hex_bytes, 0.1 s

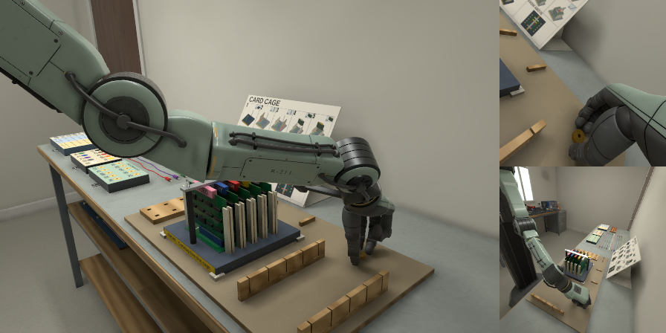R 212 414 676, 2 100 3, 57 -4 82, 29, tips 20 30 149, 31 79 150, 8 77 150, -13 49 79. Base. Camera 447, -1 32 95, 100 4 0

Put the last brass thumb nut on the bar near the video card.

800800800800800800E7C8008118028007F18008007ED801800800800800800800
